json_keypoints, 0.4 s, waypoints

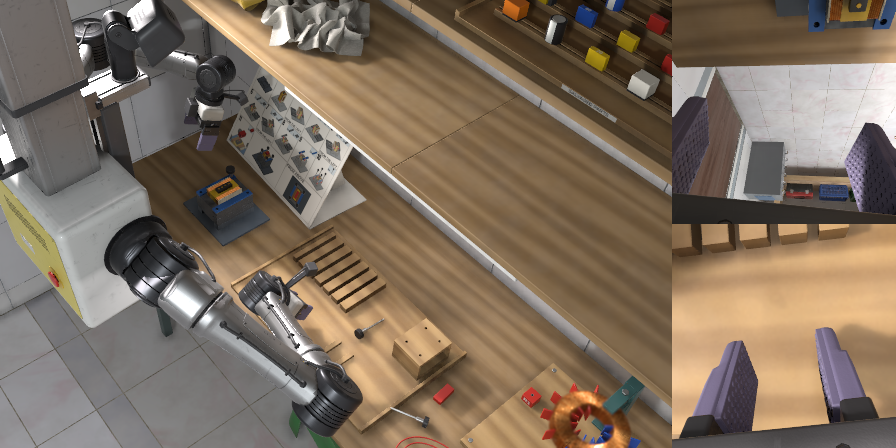R 350 -242 71, 59 1 -80, 1 -100 0, 42. L 425 217 252, -32 11 -94, -31 -95 0, 94. Base. Camera -344 -1048 1544, 47 47 -74, 73 -68 3
{"right": {"points": [278.7, -242.5, 167.3, 349.4, -210.4, 70.7, 350.3, -272.8, 70.7]}, "left": {"points": [463.8, 204.2, 364.5, 407.4, 163.0, 251.5, 443.2, 271.2, 251.7]}, "base": [0.0, 0.0, 0.000]}

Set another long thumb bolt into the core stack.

{"right": {"points": [191.0, -381.5, 155.8, 261.9, -349.3, 59.3, 262.7, -411.7, 59.2]}, "left": {"points": [463.9, 204.6, 364.6, 407.6, 163.5, 251.6, 443.4, 271.8, 251.9]}, "base": [0.1, 0.0, 0.000]}
